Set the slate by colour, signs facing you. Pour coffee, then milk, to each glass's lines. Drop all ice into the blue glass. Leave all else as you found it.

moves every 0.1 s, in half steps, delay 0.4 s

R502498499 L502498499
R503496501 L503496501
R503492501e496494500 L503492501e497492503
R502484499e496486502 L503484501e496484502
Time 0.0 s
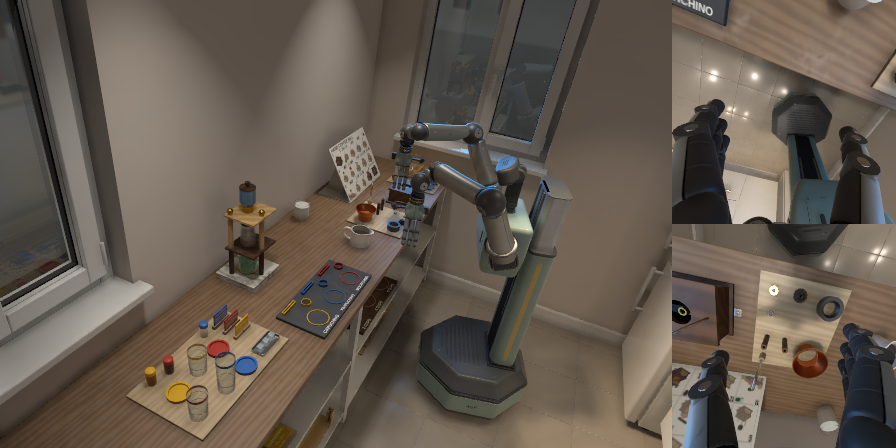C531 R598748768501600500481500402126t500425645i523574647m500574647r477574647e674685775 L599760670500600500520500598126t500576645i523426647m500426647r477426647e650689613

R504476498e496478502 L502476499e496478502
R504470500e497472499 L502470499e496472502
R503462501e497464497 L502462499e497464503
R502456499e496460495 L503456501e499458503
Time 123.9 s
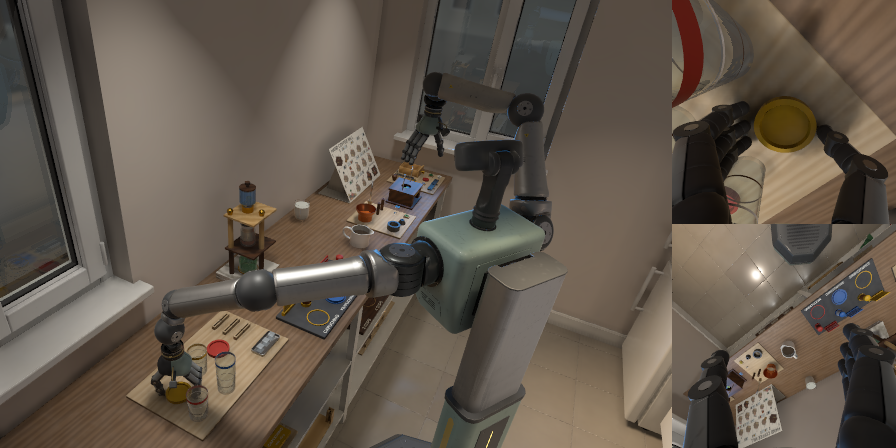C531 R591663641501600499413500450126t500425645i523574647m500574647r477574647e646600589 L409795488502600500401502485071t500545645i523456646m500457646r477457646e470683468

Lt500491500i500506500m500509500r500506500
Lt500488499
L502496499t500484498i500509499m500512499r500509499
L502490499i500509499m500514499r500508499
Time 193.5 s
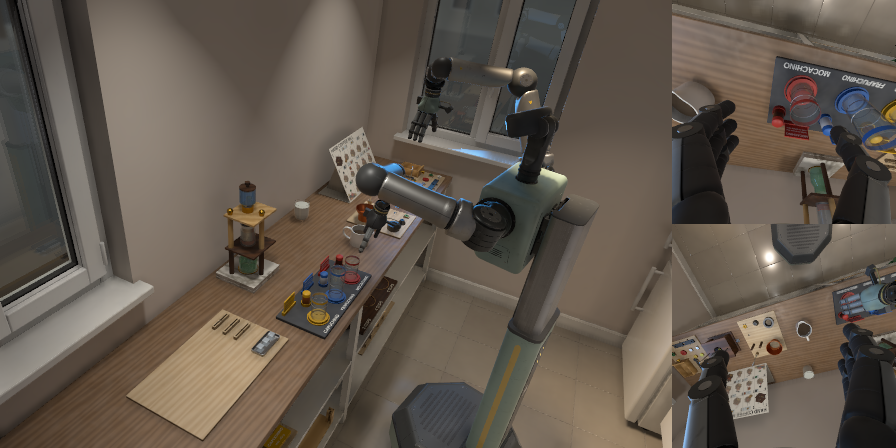C531 R602663705501600499439500421126t500425645i523574647m500574647r477574647e673600678 L553755647477597510468503405110t500565645i523438646m500437647r477437647e544657577

B517436536
B516440534
B515443531
B513447529
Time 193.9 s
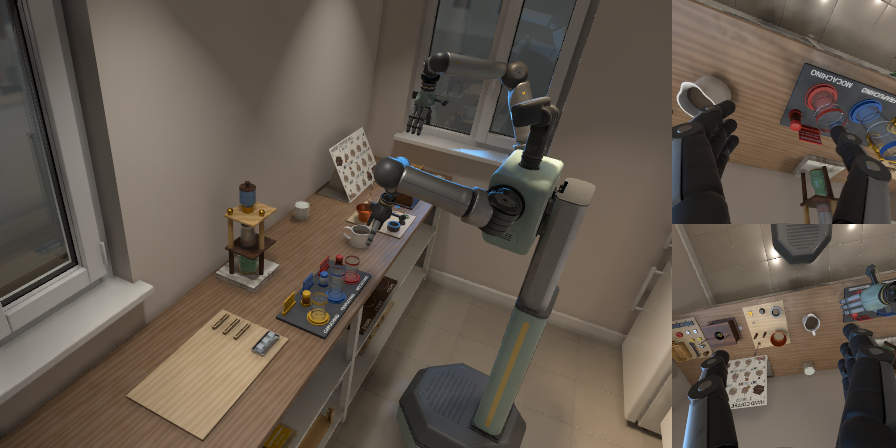C531 R600663724501600500448500414126t500425645i523574647m500574647r477574647e673600706 L559755660476597508479503402110t500565645i523438646m500437647r477437647e557657590

B512451527
B511456525
B510460523
B508466519
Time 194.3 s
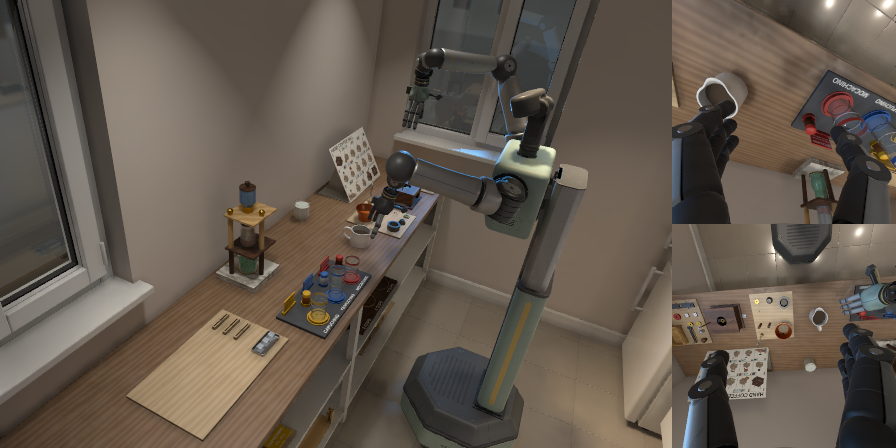C531 R596663740501600499457500410126t500425645i523574647m500574647r477574647e672600729 L562755673476597505489503401110t500565645i523438646m500437647r477437647e567657603

B507472516
B506477513
B504482510
B502489506
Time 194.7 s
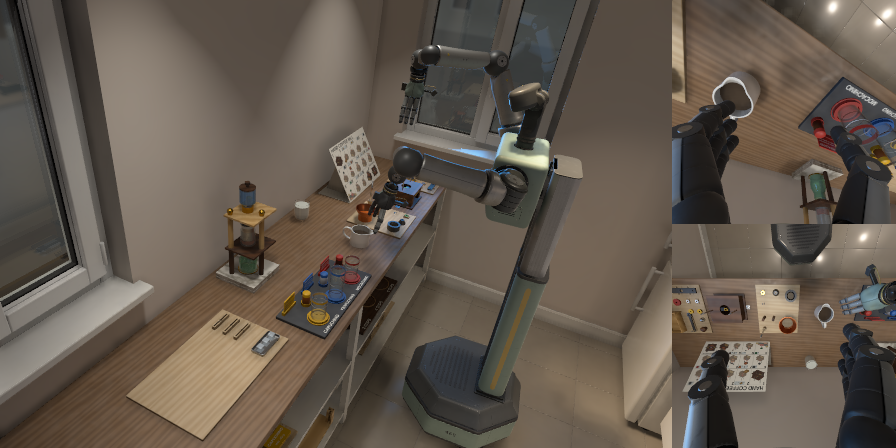C531 R593663750501600500463500407126t500425645i523574647m500574647r477574647e669600742 L563755681475597504495503400110t500565645i523438646m500437647r477437647e572657610

B501496502
hold
hold
hold
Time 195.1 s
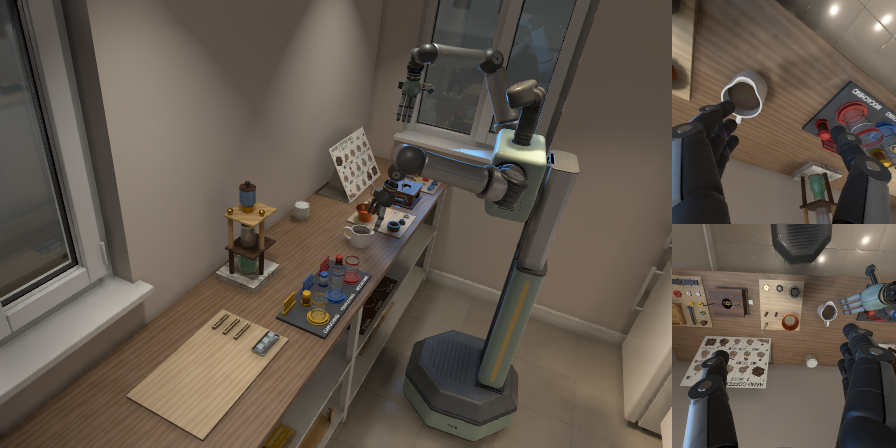C531 R591663756501600500466500406126t500425645i523574647m500574647r477574647e667600752 L563755685475597503499502400110t500565645i523438646m500437647r477437647e576657616

hold
hold
hold
hold
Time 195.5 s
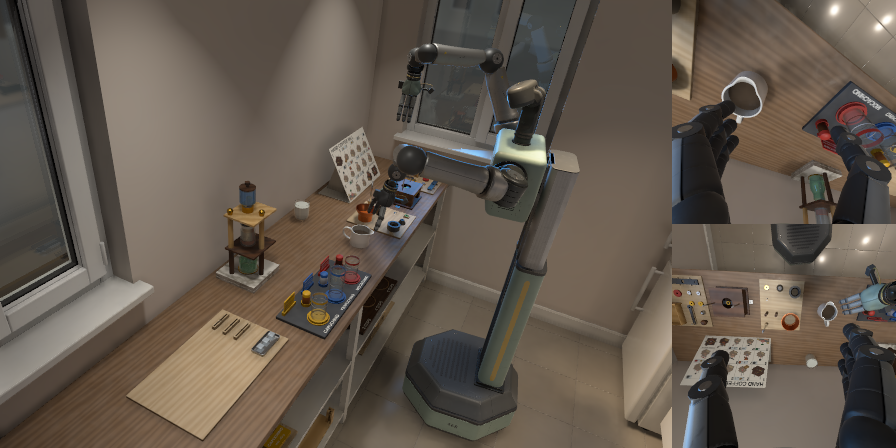C531 R591663755501600500466500406126t500425645i523574647m500574647r477574647e667600752 L563755685475597503499503400110t500565645i523438646m500437647r477437647e576657616

hold
L502492499
L499488503499502498500e504480505
L493492516500506494500e506478519
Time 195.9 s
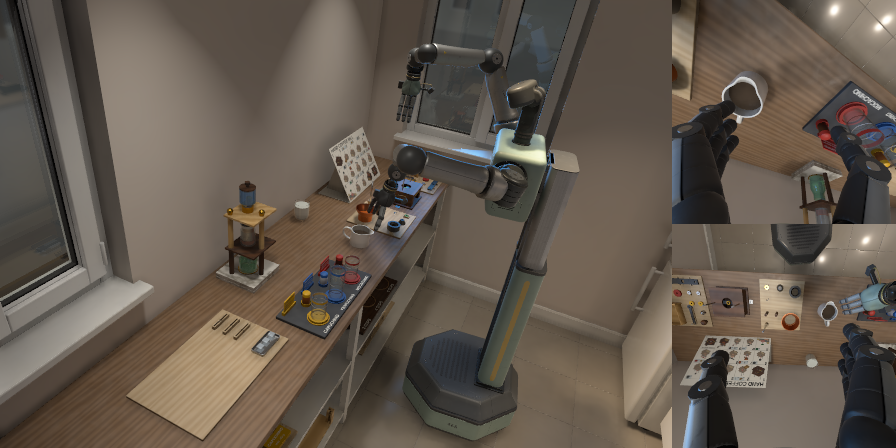C531 R591663755501600500466500406126t500425645i523574647m500574647r477574647e667600752 L563755685475597503499503400110t500565645i523438646m500437647r477437647e576657616

L489502531498512490500e503492529
L479524545497520482500e499516546
L470544560495524478500
L468562565495526476500
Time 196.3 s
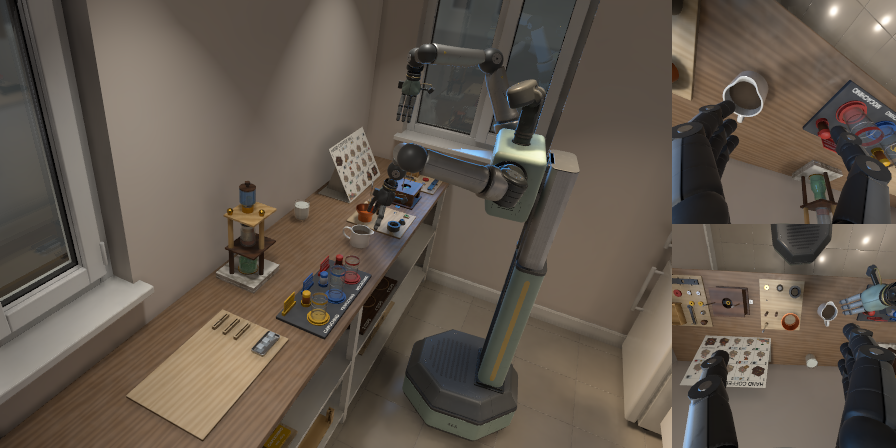C531 R591663755501600500466500406126t500425645i523574647m500574647r477574647e667599752 L563754687477597503497502400110t500565645i523438646m500437647r477437647e577654618

L472568563493526477500
L476564553495522483500
L484552539497516488500
L490536519500510494500
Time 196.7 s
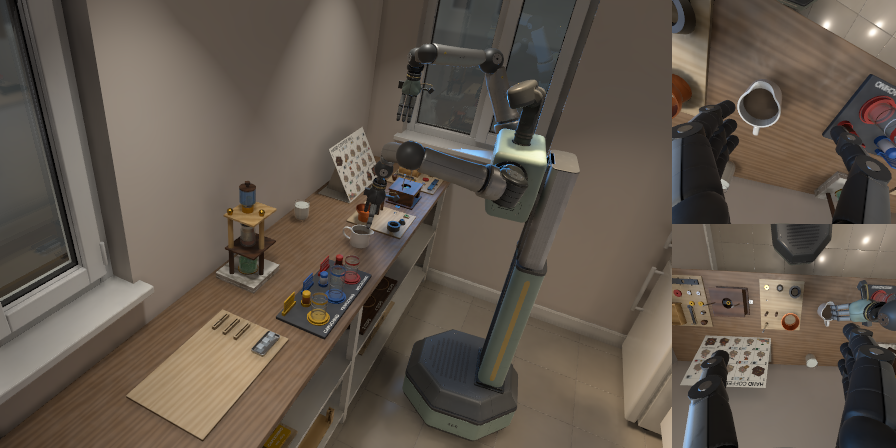C531 R591663755501600500466500406126t500425645i523574647m500574647r477574647e667600752 L557763698493600502480500402110t500565645i523438646m500437647r477437647e577660631

L497522508499504498500
L498508501500500500500
L499502498500500500500
hold
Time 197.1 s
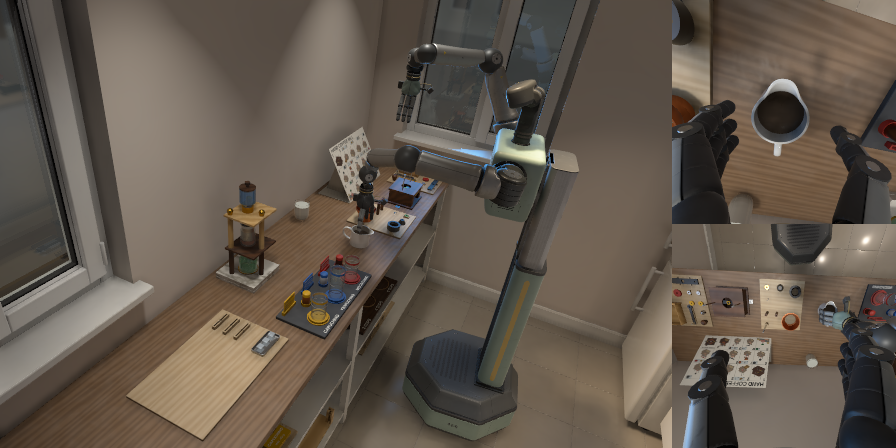C531 R591663756501600500466500406126t500425645i523574647m500574647r477574647e667600752 L553775707505600499468500405110t500565645i523438646m500437647r477437647e580670647

hold
L501504497
L499512498
L497522499
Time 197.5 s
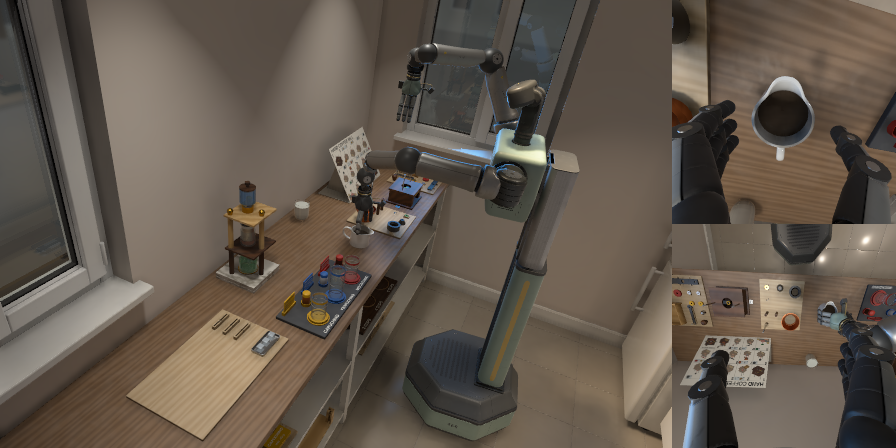C531 R591663755501600500466500406126t500425645i523574647m500574647r477574647e667600752 L553776708505600498467500405110t500565645i523438646m500437647r477437647e581672649

L497530499
L499536498
L501536497
L504536498
L502534499
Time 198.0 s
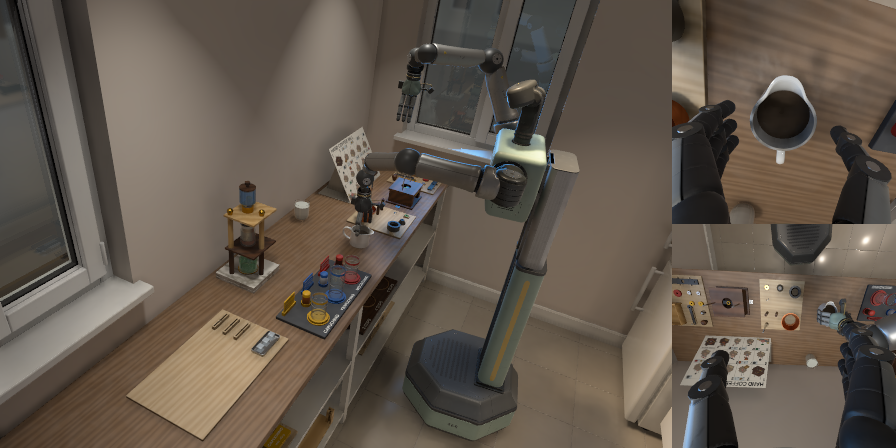C531 R591663755501600500466500406126t500425645i523574647m500574647r477574647e667600752 L552780708505600498467500405110t500565645i523438646m500437647r477437647e581675650

L501526497
L501514497
L503506497
hold
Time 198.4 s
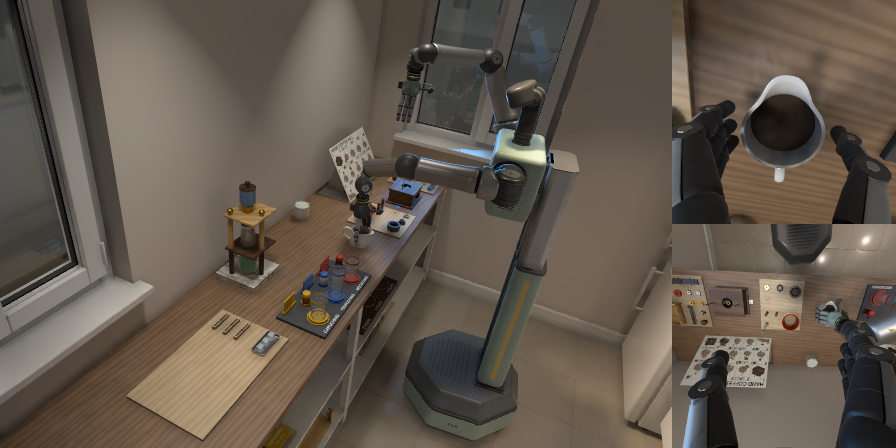C531 R591663755501600500466500406126t500425645i523574647m500574647r477574647e667600752 L552788708505600498467500405110t500565645i523438646m500437647r477437647e582681652

hold
Lt500497500i500503500m500501500r500502500
Lt500493500i500506500m500505500r500505500
Lt500490500i500509500m500508500r500508500
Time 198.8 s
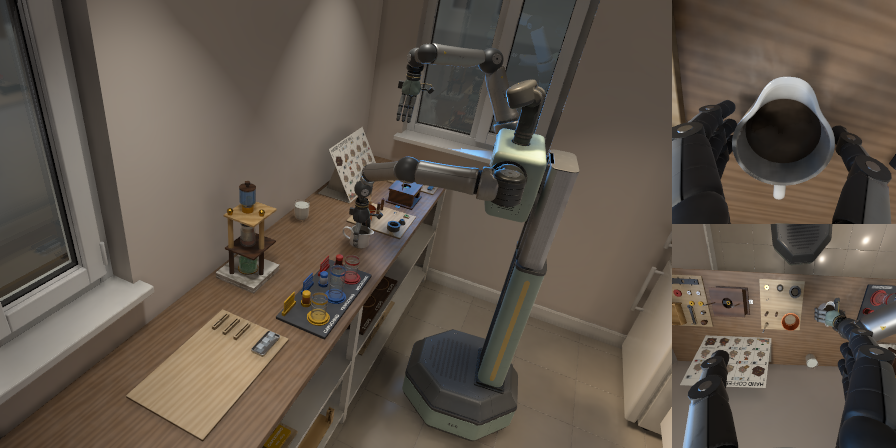C531 R591663755501600500466500406126t500425645i523574647m500574647r477574647e667600752 L552792708505600498468500405110t500565645i523438646m500437647r477437647e583683652

Lt500489500i500511500m500510500r500510500
Li500511500m500511500r500511500
Lt500494500i500511500m500512500r500512500
Lt500495500i500511500m500512500r500512500
Lt500494500i500506500m500499500r500510500
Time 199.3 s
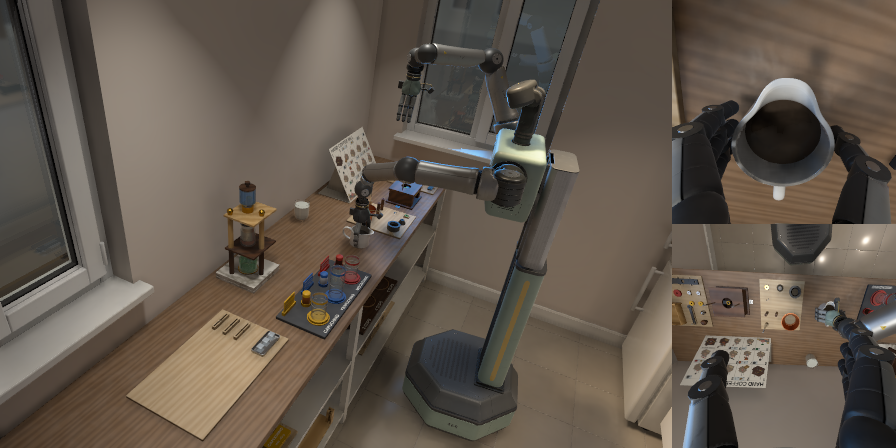C531 R591663755501600500466500406126t500425645i523574647m500574647r477574647e667600752 L552792708505600498468500405098t500558645i523445646m500443647r477443647e583683652

L501498497t500505500i500501500r500505500
Lt500498500i500503500m500503500r500502500
Lt500486500i500508500m500509500r500507500
Lt500474498i500514499m500515499r500512499
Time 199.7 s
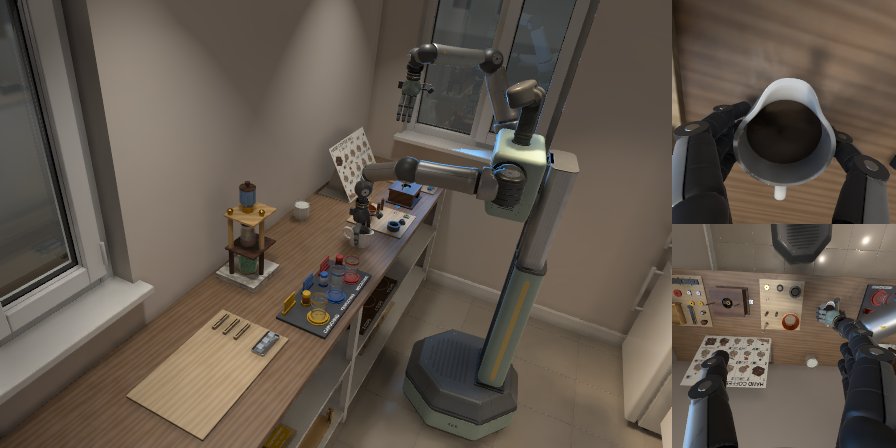C531 R591663755501600500466500406126t500425645i523574647m500574647r477574647e667600752 L552791708505600498468500405083t500552645i523456646m500452647r477455647e583683652

Lt500472497i500515498m500515499r500514498
L504492498t500470497i500517498m500518499r500517498
L504484498i500517498
L502470499
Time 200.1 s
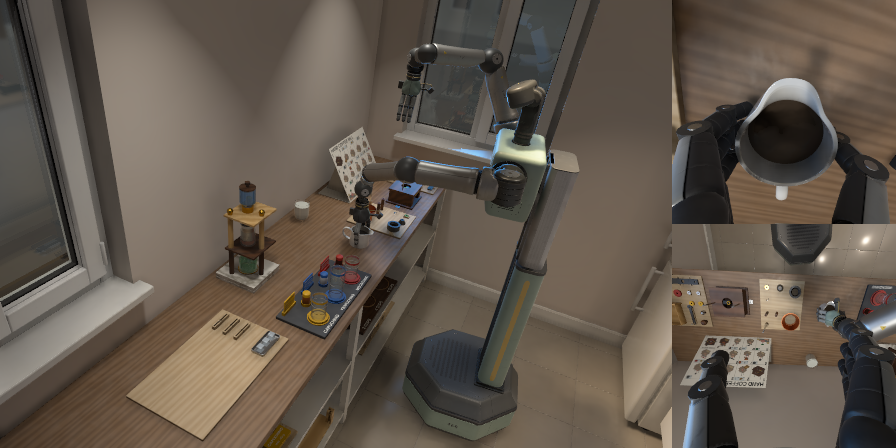C531 R591663755501600500466500406126t500425645i523574647m500574647r477574647e667600752 L552792708505600498468500405081t500551645i523458646m500453647r477459647e583683652

L502462499
L502462499
L503472497
L503484497
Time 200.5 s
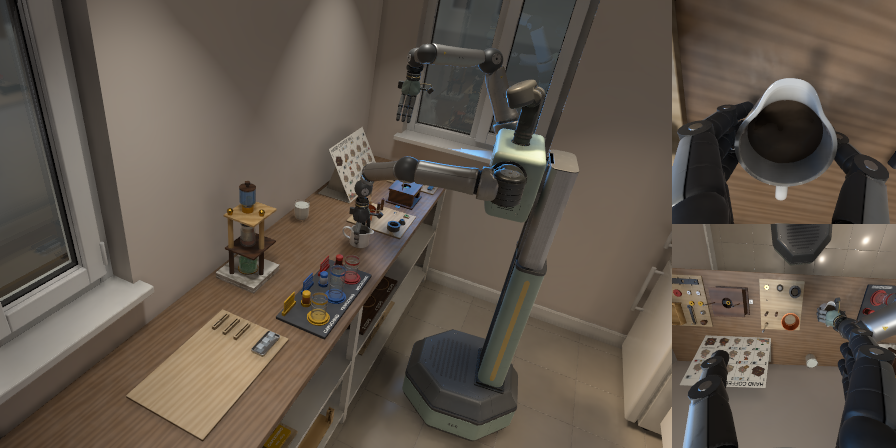C531 R591663755501600500466500406126t500425645i523574647m500574647r477574647e667600752 L552789708505600498468500405080t500551645i523458646m500453647r477460647e582681652

L501492497
hold
hold
hold
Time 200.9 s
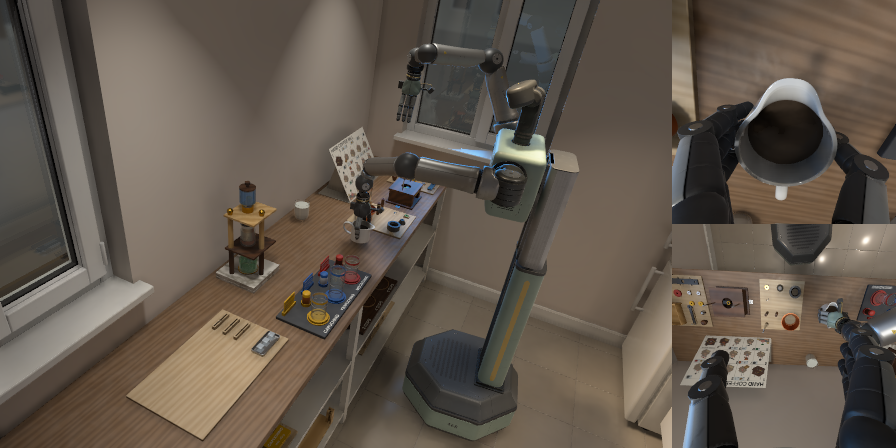C531 R591663755501600500466500406126t500425645i523574647m500574647r477574647e667600752 L552784708505600498467500405080t500551645i523458646m500453647r477460647e581678650

hold
hold
L503496497
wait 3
L501490493
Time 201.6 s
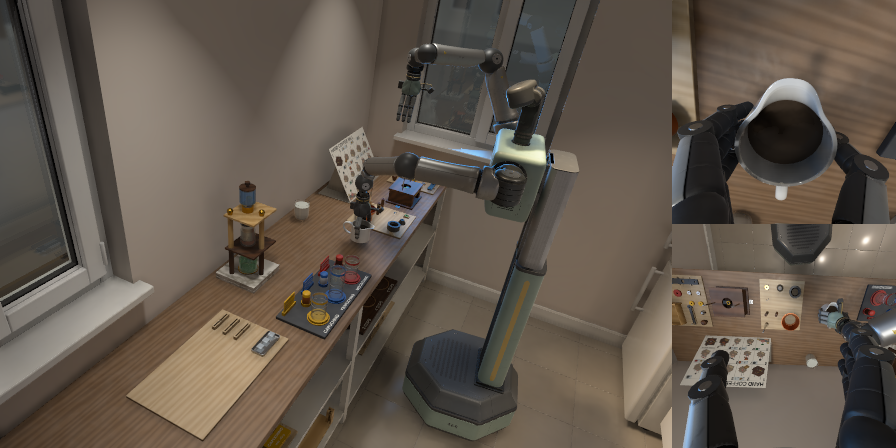C531 R591663755501600500466500406126t500425645i523574647m500574647r477574647e667600752 L552784708505600498468500405080t500551645i523458646m500453647r477460647e581678650

L499486487501500502500
L492478475502500504500
L487470462502502504500
L480462446502502506500
L477456434503502507500
L473456423504502509500e484462424
